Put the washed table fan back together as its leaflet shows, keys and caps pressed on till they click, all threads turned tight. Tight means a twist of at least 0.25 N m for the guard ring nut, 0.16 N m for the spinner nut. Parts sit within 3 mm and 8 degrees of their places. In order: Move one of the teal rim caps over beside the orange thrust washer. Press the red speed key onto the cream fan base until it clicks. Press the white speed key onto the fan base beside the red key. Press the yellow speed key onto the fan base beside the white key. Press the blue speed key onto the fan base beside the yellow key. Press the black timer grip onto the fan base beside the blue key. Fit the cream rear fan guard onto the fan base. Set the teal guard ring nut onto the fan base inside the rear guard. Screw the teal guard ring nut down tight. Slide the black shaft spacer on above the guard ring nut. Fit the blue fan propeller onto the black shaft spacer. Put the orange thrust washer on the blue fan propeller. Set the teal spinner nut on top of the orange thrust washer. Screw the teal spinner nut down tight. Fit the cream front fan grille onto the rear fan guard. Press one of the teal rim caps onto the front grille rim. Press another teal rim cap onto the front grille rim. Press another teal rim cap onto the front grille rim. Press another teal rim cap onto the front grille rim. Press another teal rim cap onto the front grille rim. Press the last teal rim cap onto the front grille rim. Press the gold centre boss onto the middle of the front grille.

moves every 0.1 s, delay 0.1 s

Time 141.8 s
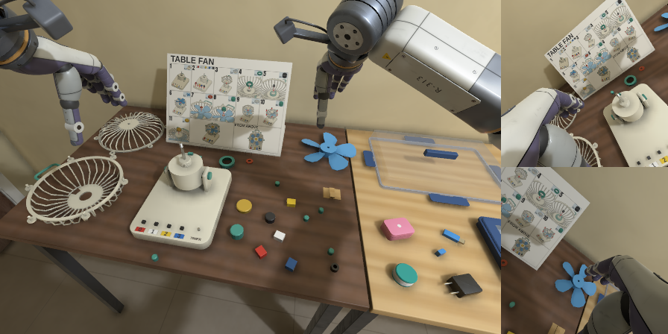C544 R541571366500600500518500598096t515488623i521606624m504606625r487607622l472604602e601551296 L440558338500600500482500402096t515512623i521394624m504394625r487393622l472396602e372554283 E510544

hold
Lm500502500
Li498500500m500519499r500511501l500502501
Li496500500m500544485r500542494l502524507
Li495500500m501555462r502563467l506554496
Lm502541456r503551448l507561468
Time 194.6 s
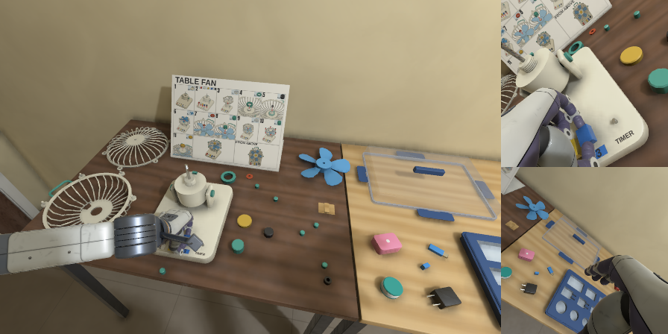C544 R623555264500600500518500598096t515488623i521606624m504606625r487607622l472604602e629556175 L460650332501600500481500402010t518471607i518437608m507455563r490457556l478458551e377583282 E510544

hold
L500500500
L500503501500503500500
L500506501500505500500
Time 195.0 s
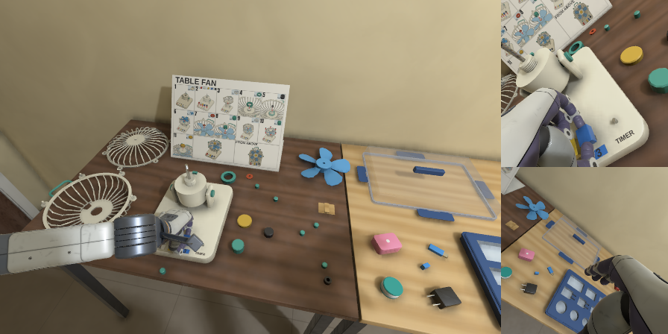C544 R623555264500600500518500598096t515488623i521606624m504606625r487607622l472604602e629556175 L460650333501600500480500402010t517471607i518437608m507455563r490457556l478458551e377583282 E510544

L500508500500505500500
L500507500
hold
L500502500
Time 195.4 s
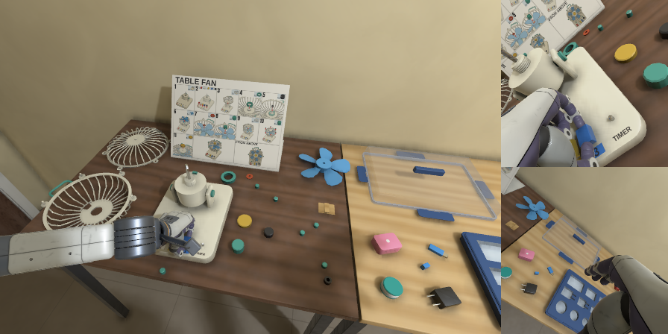C544 R623555264500600500518500598096t515488623i521606624m504606625r487607622l472604602e629556175 L460652333500600500476500403010t517471607i518437608m507455563r490457556l478458551e377584282 E510544

hold
hold
L500503500t500487494i503515492
L500506500t500486493i503516491
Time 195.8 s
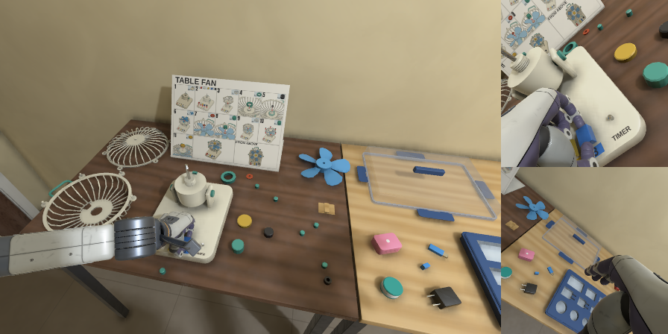C544 R623555264500600500518500598096t515488623i521606624m504606625r487607622l472604602e629556175 L460653333501600500476500403010t517471607i518437608m507455563r490457556l478458551e377584282 E510544

L500508500t501484492i504517490
L500508500
L500509500
L500507500i503517491
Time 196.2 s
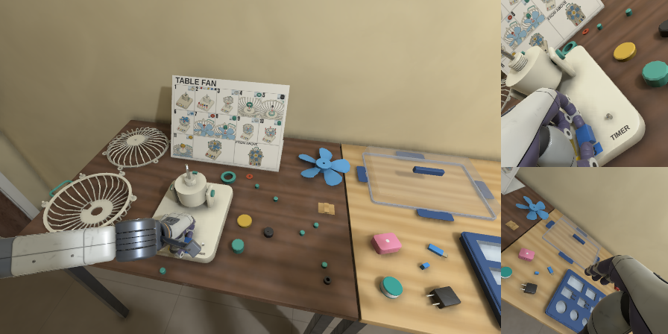C544 R623555264500600500518500598096t515488623i521606624m504606625r487607622l472604602e629556175 L460654333501600500476501403010t517471606i518436608m507455563r490457556l478458551e377585282 E510544

L499502500
L499497500
L499496500
hold
hold
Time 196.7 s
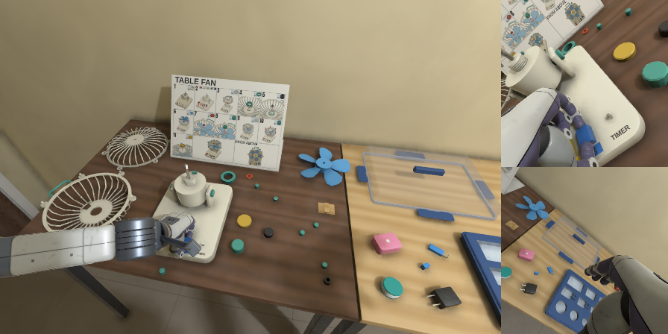C544 R623555264500600500518500598096t515488623i521606624m504606625r487607622l472604602e629556174 L460653332501600499476500403010t517471607i518437608m507455563r490457556l478458551e377584281 E510544

Lt500488494i502514493
Lt500496498i501505498
Lt500501500i500499500
Lt500504500i500497500
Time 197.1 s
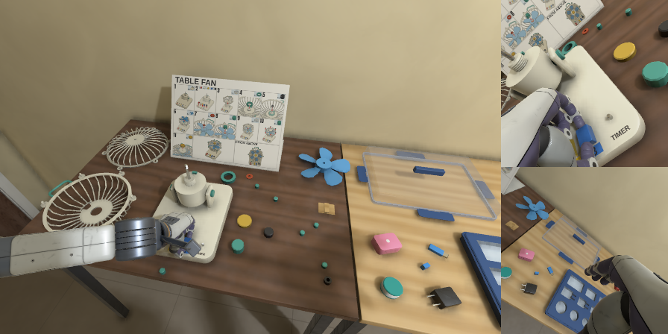C544 R623555264500600500518500598096t515488623i521606624m504606625r487607622l472604602e629556175 L460653333500600500476500403011t517471607i518436609m507455563r490457556l478458551e377584281 E510544

Lt500506500i500495500
Lt499508499i499491498m500501505r500502504l500501501
Lt500504500i499494499m500501506l501502505
Lt500501499m500500506r500502507l500501504
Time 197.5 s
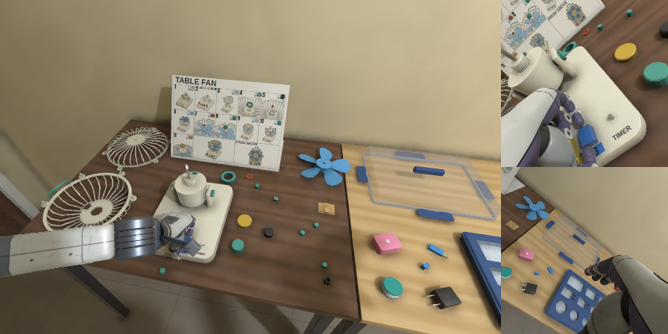C544 R623555264500600500518500598096t515488623i521606624m504606625r487607622l472604602e629556175 L460652333501600500476500403022t516479607i517428608m507456567r490459559l478460553e377584281 E510544

Lt500499500m500500506r500500504l500501503
Lm500500505r500500504l500500502
Lm500501504
Lr500500502l500500502
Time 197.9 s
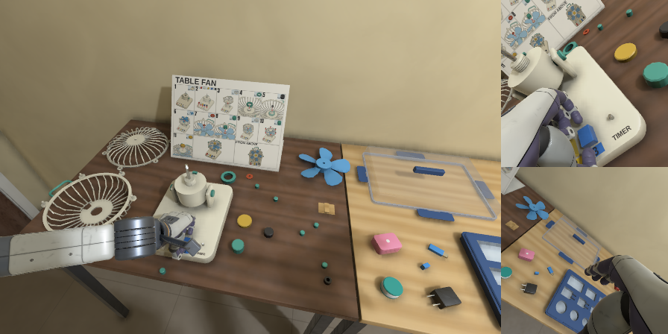C544 R623555264500600500518500598096t515488623i521606624m504606625r487607622l472604602e629556175 L460653333501600500476500403021t516478607i517428608m507456573r490459564l478460557e377584282 E510544

Lr500500502
Ll500500502
L501494500t500502500i500498500r500501501
L503484499l501500501
L514480496500501500500
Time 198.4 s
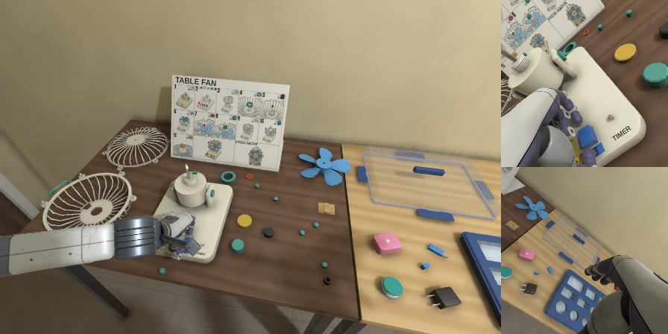C544 R623555264500600500518500598096t515488623i521606624m504606625r487607622l472604602e629556175 L461650333501600500476500403023t516480607i517426608m507457574r490460566l478460559e377583282 E510544

L531485492500503500500l501501501
L548493488500505500500e528526526
L557498488500506500500e538532531
L561500491500506500500e546532534
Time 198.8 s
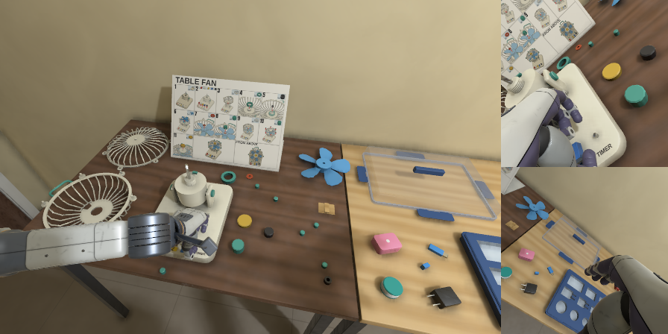C544 R623555264500600500518500598096t515488623i521606624m504606625r487607622l472604602e629556175 L475646329501600500471500404024t517480607i517426608m507457574r490460566l479461560e385591290 E510544

L562500499500506500500
L559500510500506500500
L556500521500506500500
L553501531500507500500
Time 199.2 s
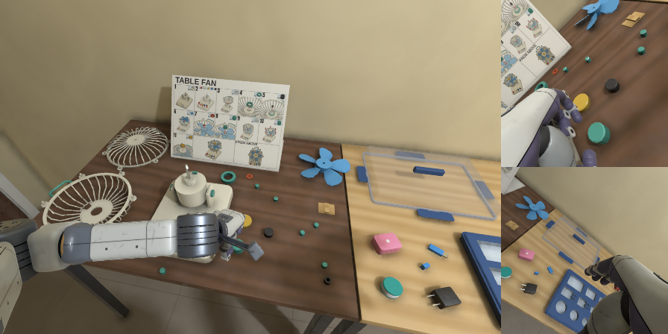C544 R623555264500600500518500598096t515488623i521606624m504606625r487607622l472604602e629556175 L495646330501600500464500407024t517480607i517426608m507457574r490460566l479461560e400599299 E510544

L550501537500507500500e546502527
L541505534500506500500
L530512526501505500500
L517514515
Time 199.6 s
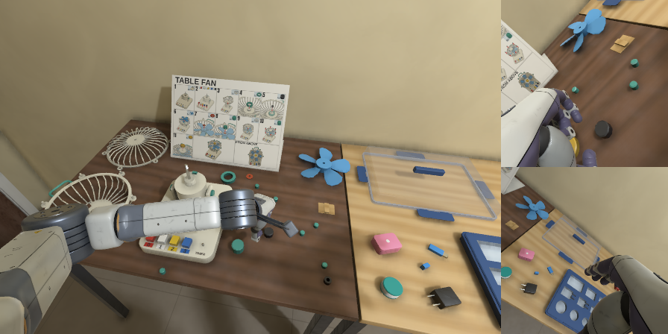C544 R623555264500600500518500598096t515488623i521606624m504606625r487607622l472604602e629556175 L514648343500600499456499410024t517480607i517426608m507457574r490460566l479461560e420602309 E510544

hold
L501503502500500499500
hold
hold
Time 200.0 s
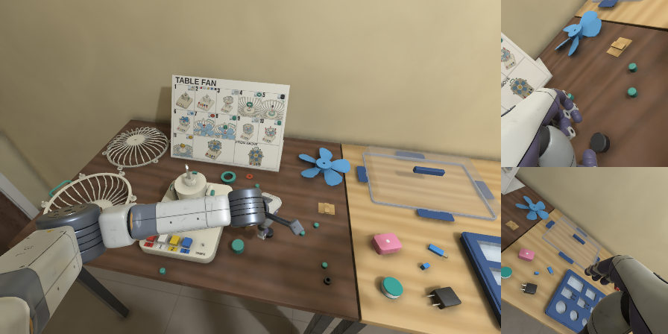C544 R623555264500600500518500598096t515488623i521606624m504606625r487607622l472604602e629556175 L516651345500600500455500411024t517480607i517426608m507457574r490460566l479461560e422602310 E510544

L499507500
L499515499
L499520499
L500519499
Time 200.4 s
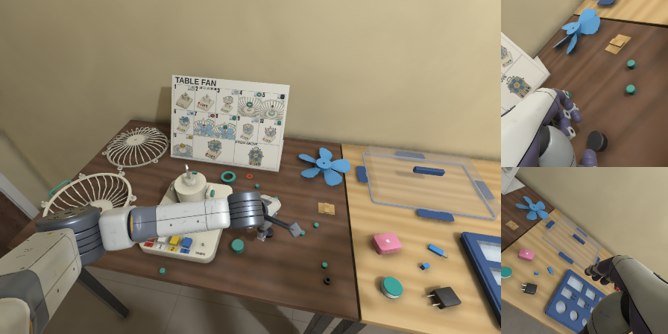C544 R623555264500600500518500598096t515488623i521606624m504606625r487607622l472604602e629556175 L516655345500600499455500411024t517480607i517426608m507457574r490460566l479461560e422604308 E510544

L500517500
L500516499
L500511499
L501504500501500500500
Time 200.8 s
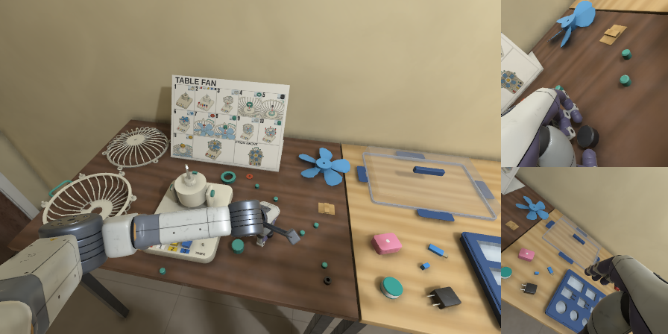C544 R623555264500600500518500598096t515488623i521606624m504606625r487607622l472604602e629556175 L516661344500600499455500411024t517480607i517426608m507457574r490460566l479461560e422607306 E510544

L500500501
L500500500t500495500i500505500
hold
Li501505500
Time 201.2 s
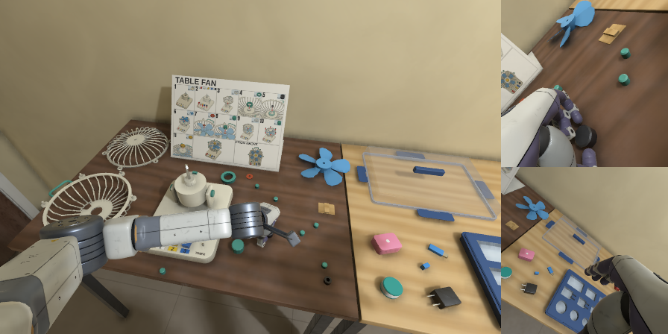C544 R623555264500600500518500598096t515488623i521606624m504606625r487607622l472604602e629556175 L516661345500600500455501411021t516478607i517428608m507457574r490460566l479461560e422607306 E510544

Lt501498500i501505500
Lt501498500i501505500
Li500505500
Li500501500
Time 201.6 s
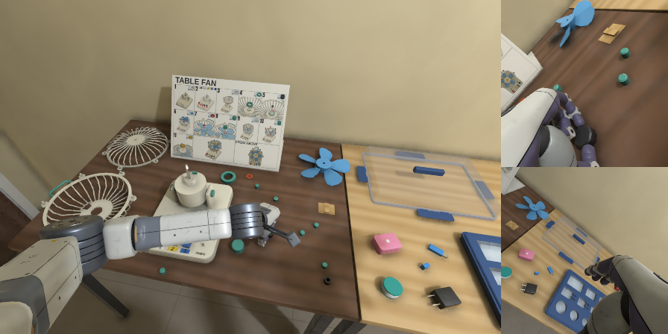C544 R623555264500600500518500598096t515488623i521606624m504606625r487607622l472604602e629556175 L516661345500600500455500411014t517475607i518434608m507457574r490460566l479461560e422607306 E510544

Lt499498498i500503498r500500499l500500499
Lt500495498i501506497m500500497r500500497l500500497
Lt500492497i501509496
Lm500500497r500500497l501500497
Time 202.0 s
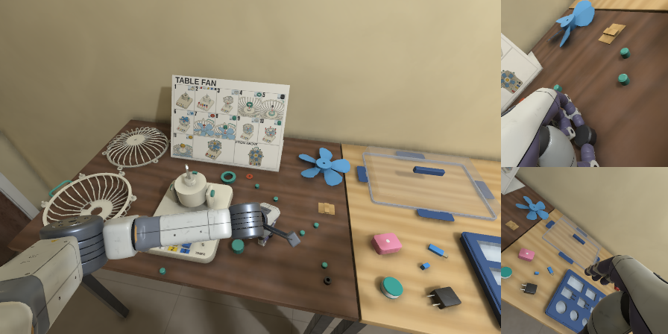C544 R623555264500600500518500598096t515488623i521606624m504606625r487607622l472604602e629556175 L516661345500600500455500411012t517474606i518436607m507457572r490460564l479461558e422607306 E510544

Lt501491497i502510497m500500497r500500497l501499497
Li502510496m500500497r500500497
Lm500500497r500500497l500500498
Lm500500497r500500497l500500498
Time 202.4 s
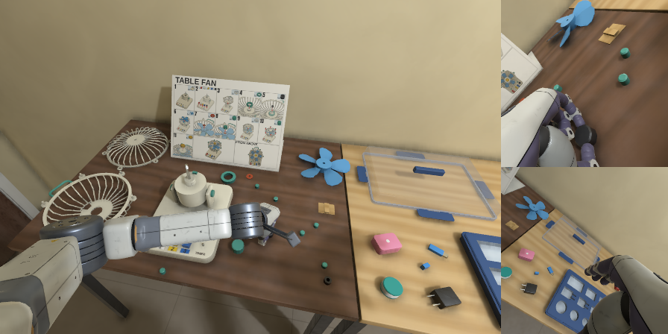C544 R623555264500600500518500598096t515488623i521606624m504606625r487607622l472604602e629556175 L516661345500600500455500411012t517473607i518435608m507457568r491460560l479460554e422607306 E510544

hold
L500495500m500500497r499499498l500499498
L500487500e499492506
L495477499500501500500
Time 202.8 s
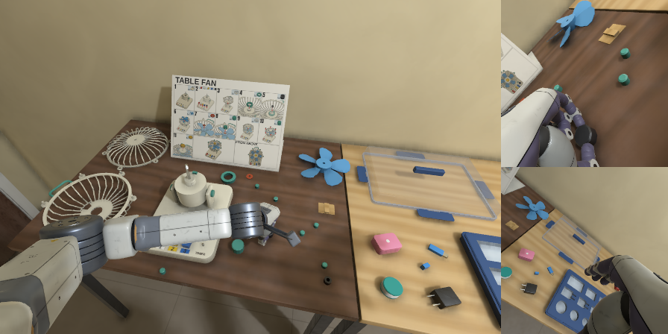C544 R623555264500600500518500598096t515488623i521606624m504606625r487607622l472604602e629556175 L516659344500600500455500411012t517473607i518435608m507457565r490460558l479460552e422606307 E510544

L485472496500503500500m500499498r500499499l500499499
L471473492499505500500
L458478488500507500500
L450484485500508500500m500499500r500499499l500499499
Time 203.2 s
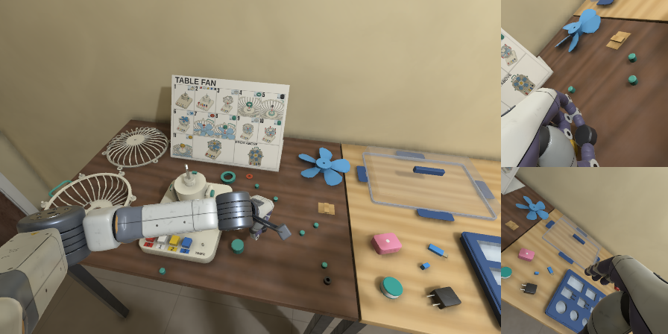C544 R623555264500600500518500598096t515488623i521606624m504606625r487607622l472604602e629556175 L507649342500600500450500413012t517473607i518435608m507456563r490459557l478459551e411600306 E510544

L446488484500508500500
L445490484499509500500e445469473
L444491484499509500500
L446493484499508500500
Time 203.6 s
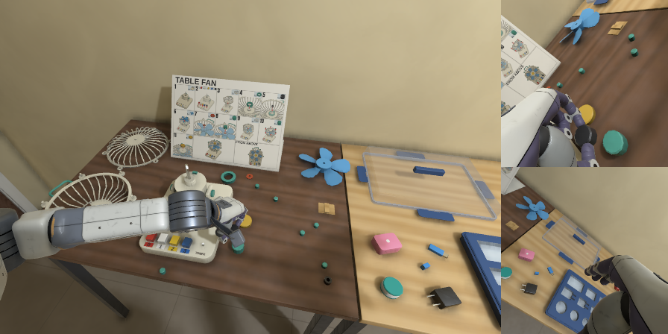C544 R623555264500600500518500598096t515488623i521606624m504606625r487607622l472604602e629556175 L489646337500600500442501419013t517473607i518435608m507455563r490458556l478458551e396593299 E510544

L450498485499507500500
L462505488499505500500
L479515494500504500500
L494517498
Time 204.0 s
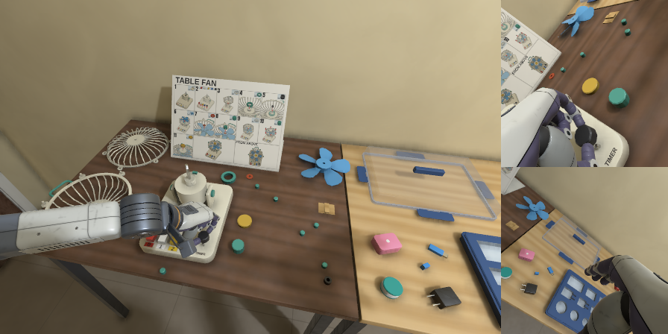C544 R623555264500600500518500598096t515488623i521606624m504606625r487607622l472604602e629556175 L471647332501600500435500424013t517473607i518435608m507455563r490458556l478458551e379581286 E510544

L500512501
hold
hold
hold
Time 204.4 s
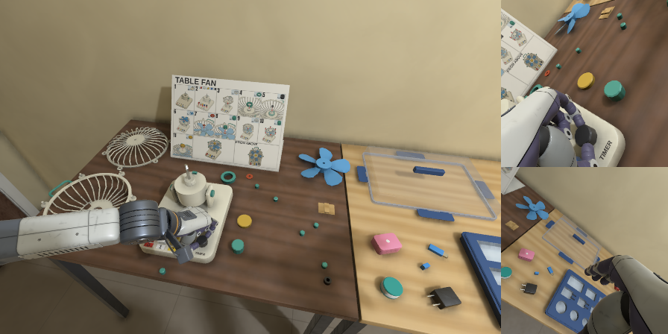C544 R623555264500600500518500598096t515488623i521606624m504606625r487607622l472604602e629556175 L471650332501600500434500425013t517473607i518435608m507455563r490458556l478458551e379582285 E510544

L499503500501500501500
L500506501
L500508500501500501500
L500507500
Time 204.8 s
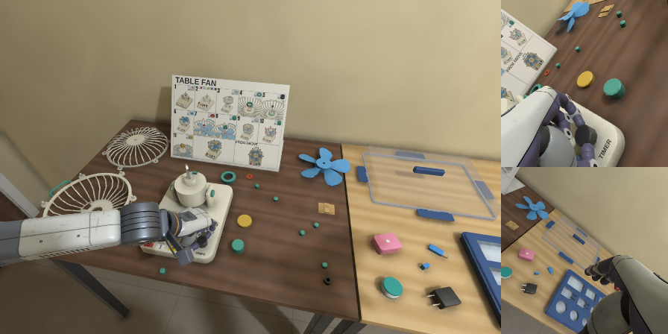C544 R623555264500600500518500598096t515488623i521606624m504606625r487607622l472604602e629556175 L471651332500600501434501425013t517473607i518435608m507455563r490458556l478458551e379583286 E510544

hold
L500502500
hold
hold
L500504500t502486494i503515493r500499500l500500501
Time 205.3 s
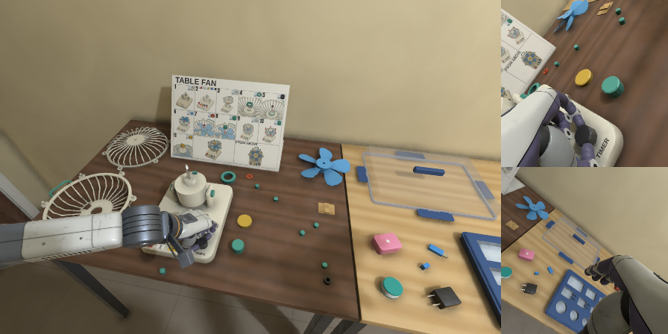C544 R623555264500600500518500598096t515488623i521606624m504606625r487607622l472604602e629556175 L471652332499600501434501425013t517473607i518435608m507455563r490458556l478458551e379583286 E510544

L500508500t502482491i503519490
L500512500t503481491
L500513499t503480491i501520489l501500500
L500513499t505481491
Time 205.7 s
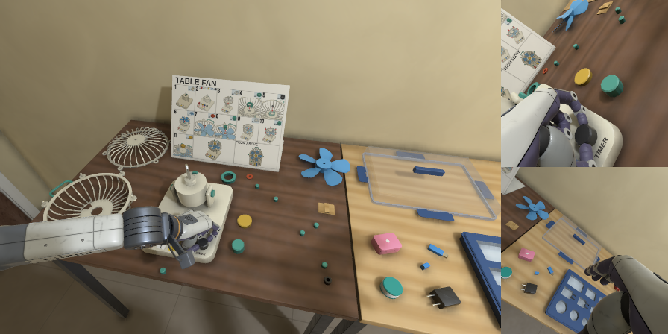C544 R623555264500600500518500598096t515488623i521606624m504606625r487607622l472604602e629556175 L471654333500600502434501425012t515472606i523436608m507455563r490457556l478458551e380584286 E510544

L500511500
L498507501t507481492
L498503502
L498499502
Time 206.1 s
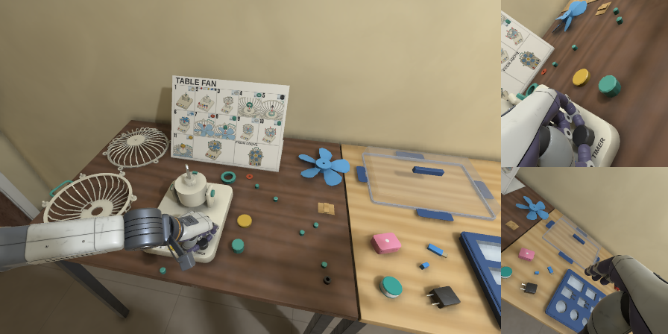C544 R623555264500600500518500598096t515488623i521606624m504606625r487607622l472604602e629556175 L471654332500600502434501425012t513472606i517435608m507455563r490457556l478458551e380585286 E510544

L499496502
L499496501
hold
Lt503480490
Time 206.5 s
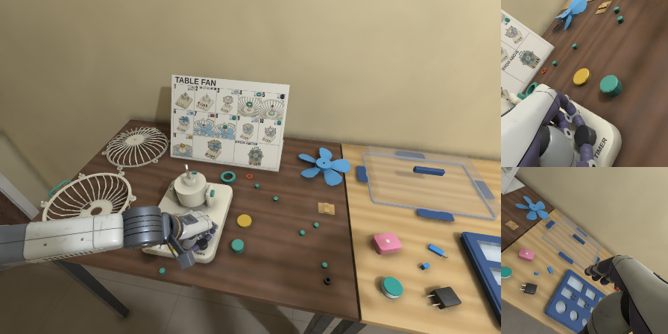C544 R623555264500600500518500598096t515488623i521606624m504606625r487607622l472604602e629556175 L471653332499600501434500425012t516473607i517436608m507455563r490457556l478458551e379584285 E510544

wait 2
Lt501489495i502511495
Lt501500500i500501500
Lt500502500i500498500
Lt500505501i500496499
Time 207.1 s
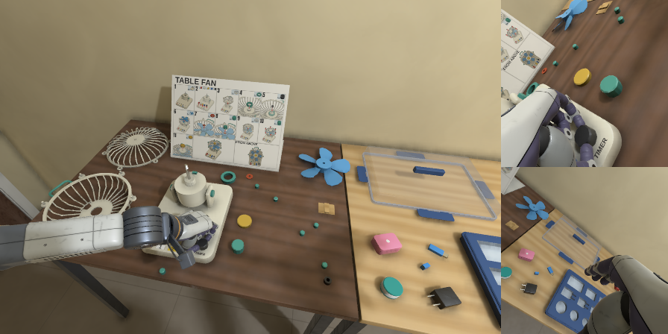C544 R623555264500600500518500598096t515488623i521606624m504606625r487607622l472604602e629556175 L471653332499600501434500425012t515473607i517436609m507455563r490457556l478458551e379584285 E510544

Lt499509500i499490499m500501503r500501502l500501501
Lt500509500i499490498m500501507r500501504l501502505
Lt501503498i499494499m500502507l500501503
Li500500499m500500506r500501506l501503504
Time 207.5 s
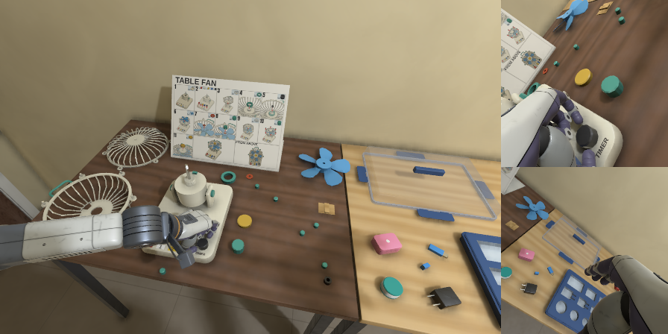C544 R623555264500600500518500598096t515488623i521606624m504606625r487607622l472604602e629556175 L471653332499600501434501425025t515481608i517426608m507456566r490458558l479459553e379584285 E510544

L500500500t501498499m500500505l500502503
Li500501500r500501505
Lt500499500r500500502l500500502
Lr500500502
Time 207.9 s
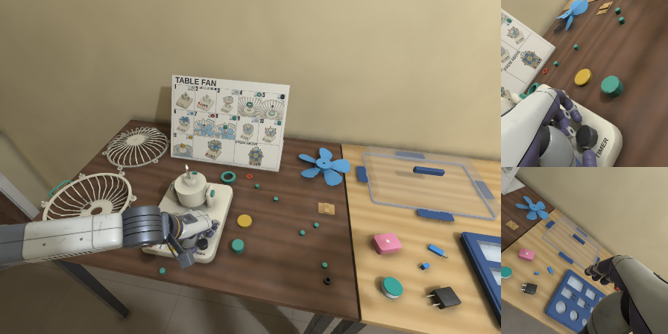C544 R623555264500600500518500598096t515488623i521606624m504606625r487607622l472604602e629556175 L471653332500600501434501425025t517481606i516426607m507456573r490459564l479462557e379584285 E510544

Ll500500501
L500499500l500499501
L500494500
L500488500
L500484500
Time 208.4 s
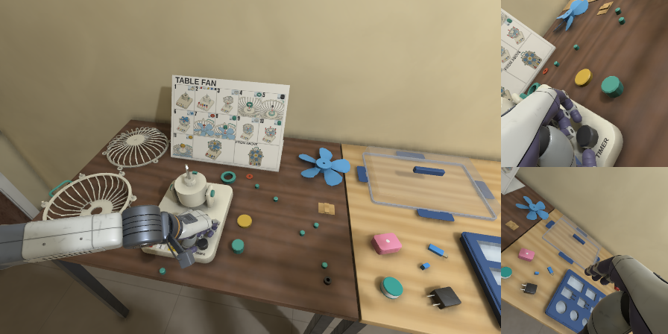C544 R623555264500600500518500598096t515488623i521606624m504606625r487607622l472604602e629556175 L471652332500600501434501425024t516480606i516426607m507456574r490459566l478461559e379583285 E510544

L500484500
L500490500
L500495500
hold
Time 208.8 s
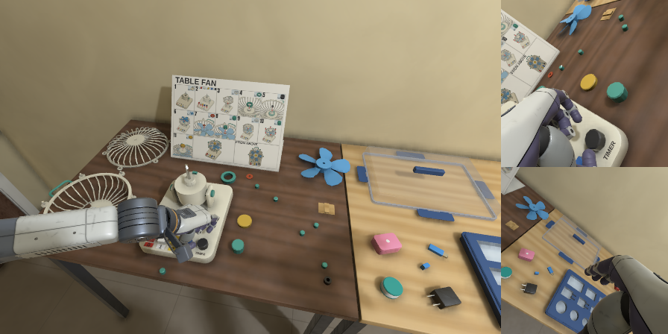C544 R623555264500600500518500598096t515488623i521606624m504606625r487607622l472604602e629556175 L471647332500600501434501425024t516480606i516426607m507456574r490459566l478461559e378581285 E510544

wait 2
Lt500501501i500499502m499500501
Lt501505509i500493511m499499512
Lt501515516i501481517m498490532
Lt499525515i505474513m499461546
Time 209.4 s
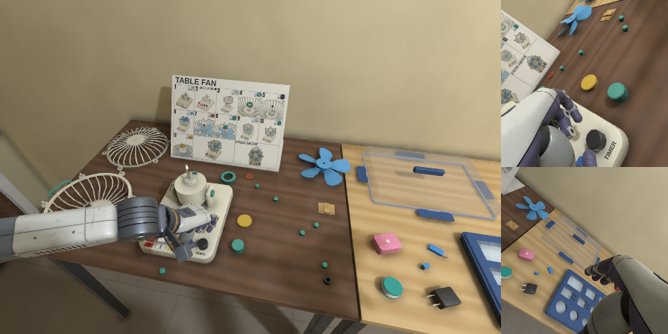C544 R623555264500600500518500598096t515488623i521606624m504606625r487607622l472604602e629556175 L471646332500600501434501425030t517483612i516420615m506457582r490459566l478461559e378581285 E510544

Lt499525508i507479505m501441537
Li506491501m502455518
Lt499506499i503497500m502475502
Lt499503499i501499500m500489499
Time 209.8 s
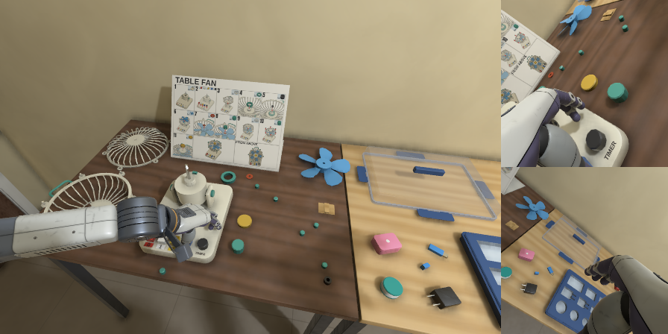C544 R623555264500600500518500598096t515488623i521606624m504606625r487607622l472604602e629556175 L471647332499600501434501425096t516510624i523395625m506402626r490459566l478461559e378581285 E510544

hold
hold
Lm500499500
hold
Lt500497501i500501500m500502500
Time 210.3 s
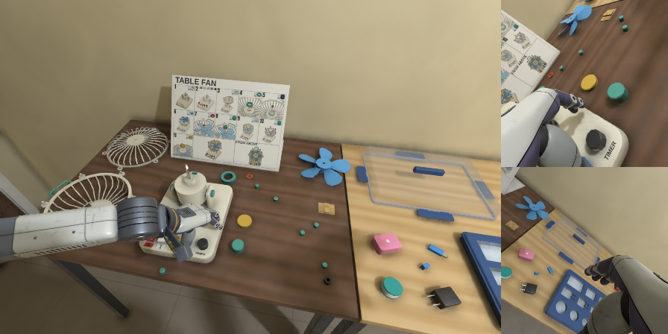C544 R623555264500600500518500598096t515488623i521606624m504606625r487607622l472604602e629556175 L471647332500600501434501425096t515513623i523395624m506393625r490459566l478461559e378581285 E510544

L498493500t500483501i500512501m500513500
L495483500i500513500
L482478501499501501500t500487500i500512500m500512500
L465481500498502501500t500488500i500512500m500512500
L450486501498502502500t500486500i500513500m500512500
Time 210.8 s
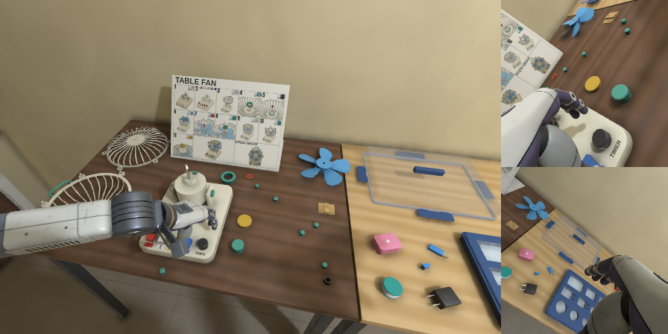C544 R623555264500600500518500598096t515488623i521606624m504606625r487607622l472604602e629556175 L467641332499600501434500425072t515495624i523410625m506408625r490459566l478461559e374575282 E510544

L443490501498502502500t500486500i500512500m500512500
L442493502498502502500t500489500i500512500m500512500
L442495503497502501500t500492500i500510500m500512500
L443496507497502501500t500499500i500505500m500505500
